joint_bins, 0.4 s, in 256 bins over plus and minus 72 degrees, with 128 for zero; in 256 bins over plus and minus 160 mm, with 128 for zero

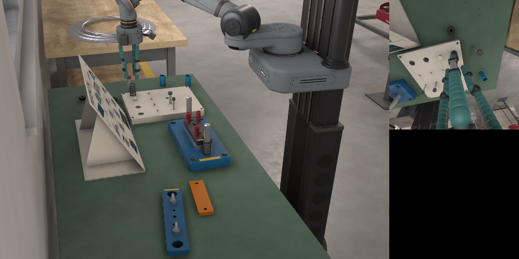R joints -5 50 63 60 -18 68 -99, 556 -327 119, -1 2 -100, 57 -82 -2, 37. Torso joints 854. Base. Camera 685 1518 879, -18 -86 -48, -98 20 1

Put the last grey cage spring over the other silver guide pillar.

129 127 130 127 128 127 128 74 128 128 128 128
